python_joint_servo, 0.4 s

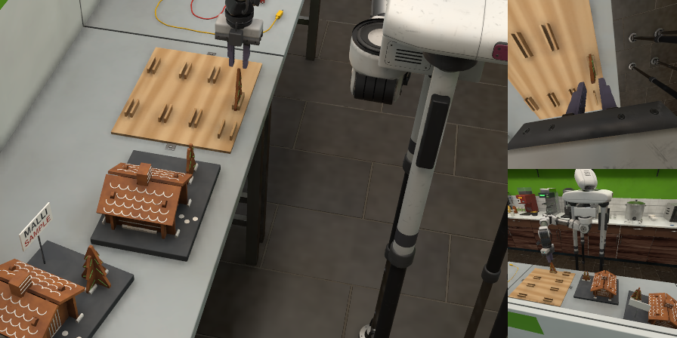R joints 91 100 -86 122 -79 88 -60, 595 -197 134, 0 1 -100, -100 -2 0, 24. Torso joints 678. Base. Camera 194 1469 1383, 15 -71 -69, -97 -23 3
arm.servo_j([1.585, 1.743, -1.509, 2.128, -1.386, 1.531, -1.049])
arm.gripper.move(0.024)
torso.move(0.678)
base.move(0.000, 0.000, 0.000)

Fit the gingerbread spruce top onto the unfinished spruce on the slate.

arm.servo_j([1.582, 1.713, -1.566, 2.139, -1.442, 1.497, -1.041])
